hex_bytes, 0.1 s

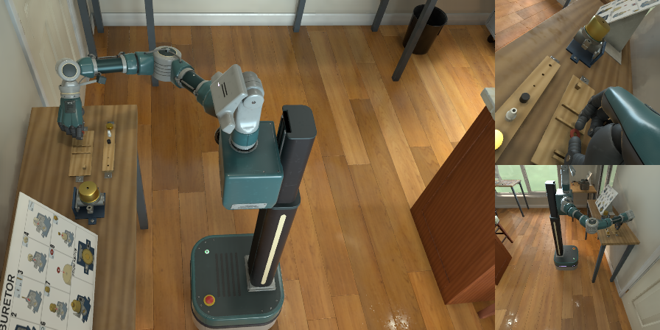R -441 1290 1028, 1 100 0, 10 0 -99, 3, tips 18 32 107, 19 58 109, 7 43 69, -10 41 61, -21 40 55. Base. Camera 2193, 8 81 59, 100 -9 0

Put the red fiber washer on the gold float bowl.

84391C7A48027FF843FFF800800800800800800800800800800800800800800800800800800
